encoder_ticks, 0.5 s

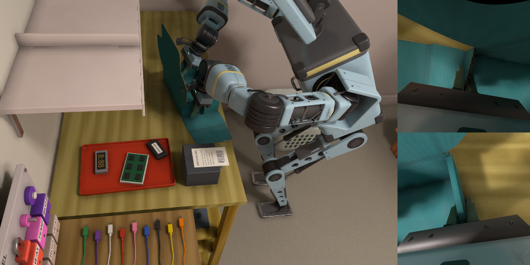R joints 143 34 -114 110 -110 61 -112, 585 -128 23, 49 8 -87, 26 -96 5, 14. L joints 139 26 -108 103 -95 76 -87, 548 104 17, 25 6 -97, 26 -97 0, 3. Torso joints 279. Base. Camera 690 1018 936, -13 -66 -74, -99 9 9
3671,2433,751,3300,795,2740,769,14,3633,2341,823,3222,969,2917,1055,3,279,0,0,2048

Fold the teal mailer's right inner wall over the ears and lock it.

3655,2447,753,3304,773,2706,774,8,3623,2341,819,3219,968,2908,1047,0,279,0,0,2048
